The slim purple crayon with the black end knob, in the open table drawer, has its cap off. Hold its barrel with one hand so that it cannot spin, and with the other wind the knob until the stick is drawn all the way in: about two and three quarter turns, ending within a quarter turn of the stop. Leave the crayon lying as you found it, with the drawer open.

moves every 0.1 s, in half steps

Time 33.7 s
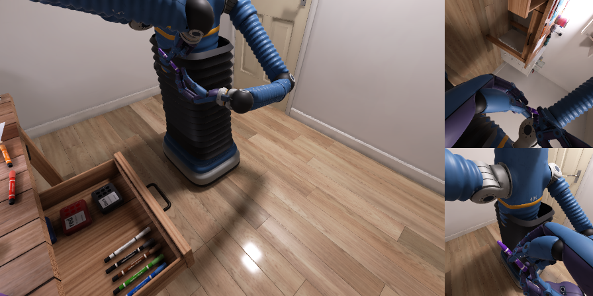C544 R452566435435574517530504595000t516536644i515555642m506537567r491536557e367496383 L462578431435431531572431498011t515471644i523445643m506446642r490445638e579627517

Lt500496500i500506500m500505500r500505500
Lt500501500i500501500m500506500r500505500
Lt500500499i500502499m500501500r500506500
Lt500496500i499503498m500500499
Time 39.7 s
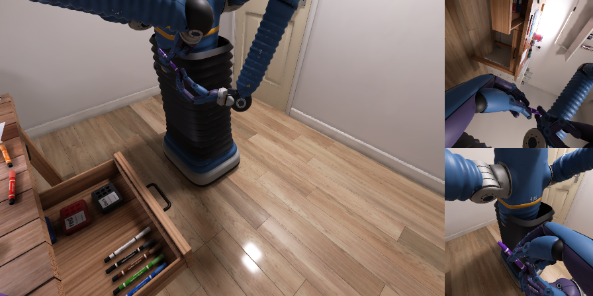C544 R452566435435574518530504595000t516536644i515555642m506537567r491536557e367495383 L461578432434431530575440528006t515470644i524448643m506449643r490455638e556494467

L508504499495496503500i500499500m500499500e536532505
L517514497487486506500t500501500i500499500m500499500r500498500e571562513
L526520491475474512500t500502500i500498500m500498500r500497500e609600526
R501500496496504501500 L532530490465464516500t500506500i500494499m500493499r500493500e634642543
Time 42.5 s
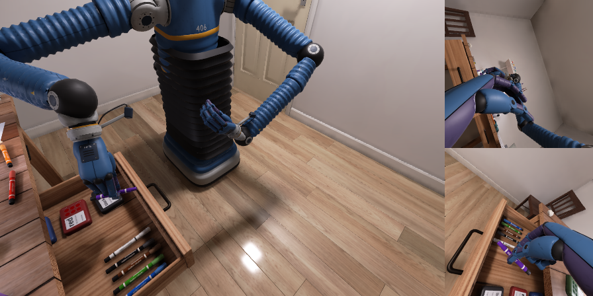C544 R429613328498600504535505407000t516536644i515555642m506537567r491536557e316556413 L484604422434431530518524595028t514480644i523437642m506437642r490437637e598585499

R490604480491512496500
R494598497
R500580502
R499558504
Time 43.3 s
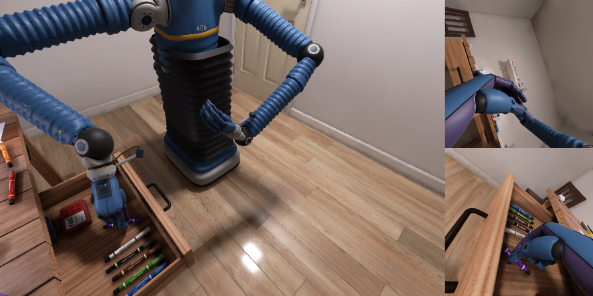C544 R428641325499600500531500405000t516536644i515555642m506537567r491536557e320544407 L484603422434431530518524595028t514480644i523437642m506437642r490437637e598585498

hold
hold
hold
hold
R497498506 L502496500
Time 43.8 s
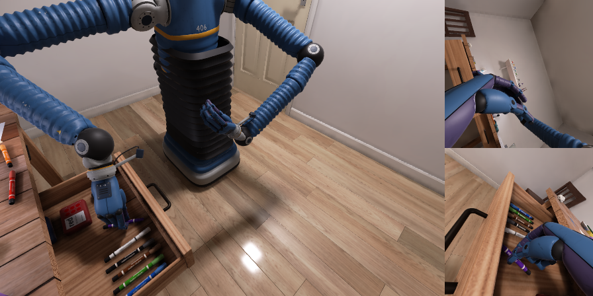C544 R428641325500600500531500405000t516536644i515555642m506537567r491536557e320544407 L484603422434431530518524595028t514480644i523437642m506437642r490437637e598585498

hold
hold
hold
Rt500507499i501493497m500500499
Rt500501500i500499500m500500499
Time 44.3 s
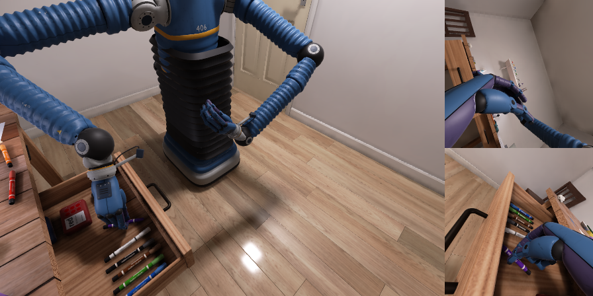C544 R428641325500600500530500405000t516535644i514555641m506537567r491536557e320544407 L485603421434431530518524595028t514480644i523437642m506437642r490437637e598585498

Rt500499500i500501500m500500499
Rm501500500
Rt500499501i500501500m501500500
Ri500501500m500500499
Rt499495501i500504500m500500499
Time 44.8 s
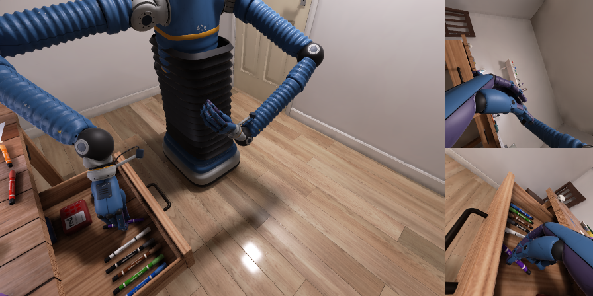C544 R428641325500600500531500405000t516534645i514557642m506536567r491536557e320544407 L485603421434431530518524595028t514480644i523437642m506437642r490437637e598585498

Rt499486500i501508500m500499505r500498505
Rt498484500i501508500r500496508
Rt498483499i501503500m501499505r500496508
Rt497487499i500499500m501500509r500498508
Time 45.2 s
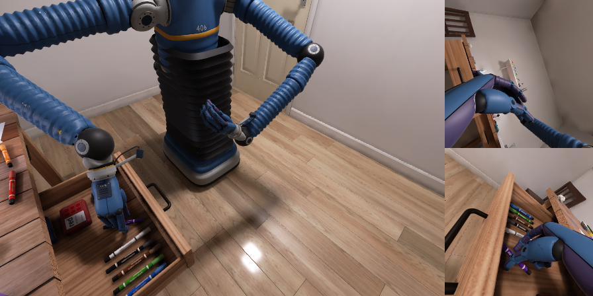C544 R428641325500600500531500405014t516520644i515565642m506534571r491532565e320544406 L485603421434431530518524595028t514480644i523437642m506437642r490437637e598585498

Ri500497500
Ri500497501m500500507r500500504
Rt498502500i500498499m500500505
Rt499510501i501494498m500501502r500500498
Rt499517501i501489496m501501497r500500496
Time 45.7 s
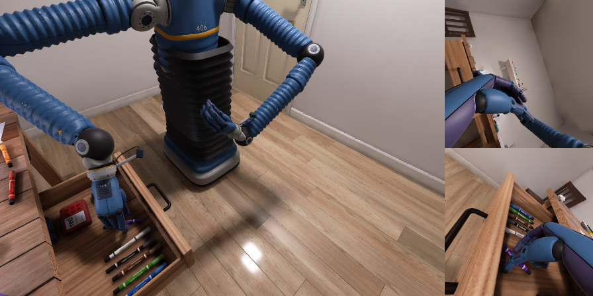C544 R428641325500600500531500405014t516518644i515560641m506534576r491532570e320544407 L485603421434431530518524595028t514480644i523437642m506437642r490437637e598585498

Rm501500496
R495496503t499514500i500493498m501500496r500501496
R495492503t498494499i499508503m500498505r500500504
R497482504t497490498m500498505
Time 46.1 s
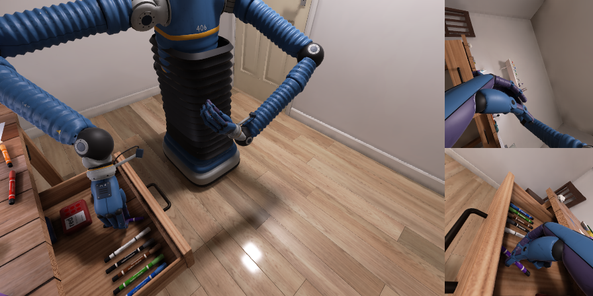C544 R428640325500600500531500405000t517530645i516553639m506535574r491532566e320546407 L485603421434431530518524595028t514480644i523437642m506437642r490437637e598585498

R497464504t497488498i499509503
R499438504t498497499m500500503
R499420506496500497500t499500500e483546527
R501404508493500495500e482548531
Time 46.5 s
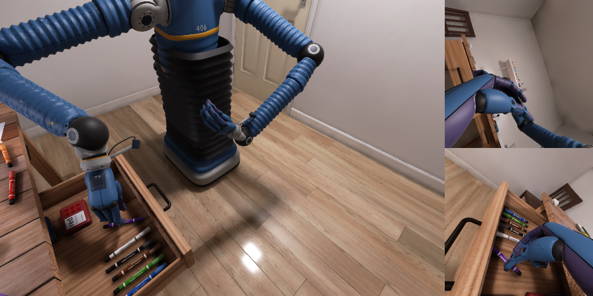C544 R428630325501600499530499405011t516521644i515562642m506534577r491532571e316556413 L485603421434431530518524595028t514480644i523437642m506437642r490437637e598585499

R504402513486500489500m501500503e481562539
R507408518475500483500t499500499m500500504e480586553
R507418520466500477500e482596564
R509428520462500475500m500501504
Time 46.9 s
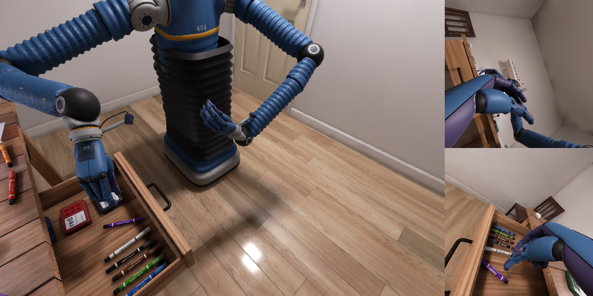C544 R430611327512598483529480406010t517523644i515562642m506534579r491532571e312574424 L485603421434431530518524595028t514480644i523437642m506437642r490437637e598585498

R509444520462500475500
R509458518466500477500i500499500
R507468516473500481500
R506478511480498486500
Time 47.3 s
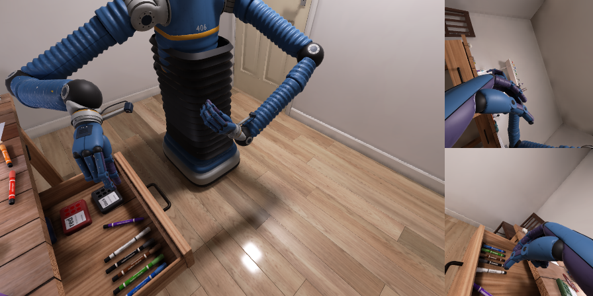C544 R432601329527588461524455414009t517524644i515562642m506535580r491532571e311592437 L485603421434431530518524595028t514480644i523437642m506437642r490437637e598585498

R504486509487498492500
hold
hold
hold
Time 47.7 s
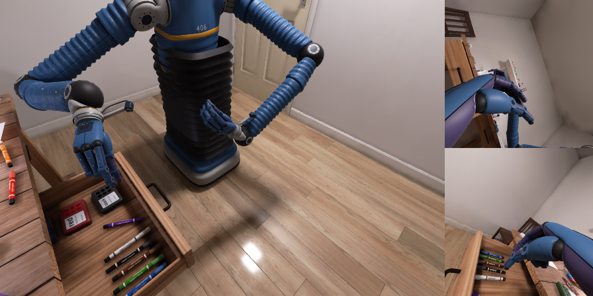C544 R432600330530585456523449417009t517524644i515562642m506535580r491532571e312596440 L485603421434431530518524595028t514480644i523437642m506437642r490437637e598585498

R500496502
Rm500500502
hold
Rt499497498
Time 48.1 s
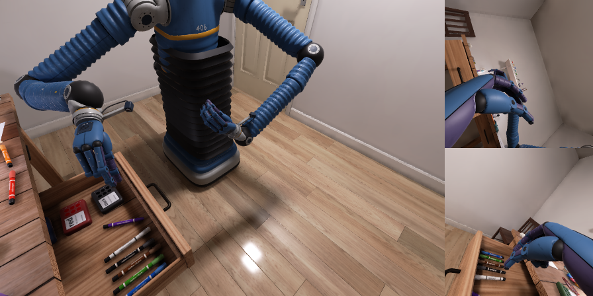C544 R432600330530585456523449417009t517524644i515562642m506535580r491532571e312596440 L484603421434431530518524595028t514480644i523437642m506437642r490437637e598585498

hold
hold
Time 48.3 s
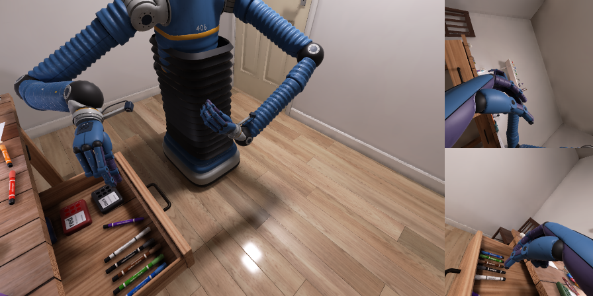C544 R432600330530585456523449417007t517526644i515562642m506535580r491532571e312596440 L485603421434431530518524595028t514480644i523437642m506437642r490437637e598585498

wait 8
Rm499500502
hold
hold
hold
hold
hold
hold
Rt499494499
hold
hold
hold
Rt499496499
done
